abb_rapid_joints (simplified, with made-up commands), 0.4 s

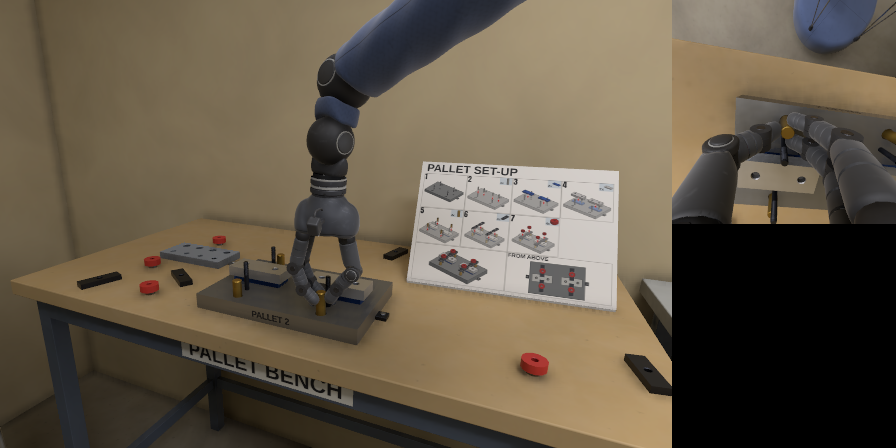R joints 94 76 -123 127 -63 -16 58, 478 -456 933, 1 4 -100, 21 98 4, 5, tips 0 -14 176, 15 13 178, -15 13 178. Torso joints 874. Base. Camera -187 -543 1239, 96 10 -26, 10 -99 1
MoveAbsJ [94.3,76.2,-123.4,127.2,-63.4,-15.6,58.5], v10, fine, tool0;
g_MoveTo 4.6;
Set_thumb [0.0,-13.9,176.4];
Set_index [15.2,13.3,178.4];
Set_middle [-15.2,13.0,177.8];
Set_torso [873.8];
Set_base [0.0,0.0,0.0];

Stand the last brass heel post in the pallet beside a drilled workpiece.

MoveAbsJ [93.1,75.8,-123.5,126.5,-62.1,-16.3,57.9], v30, fine, tool0;
g_MoveTo 0.0;
Set_thumb [0.0,-7.2,173.5];
Set_index [15.2,6.1,175.7];
Set_middle [-15.2,9.0,176.1];
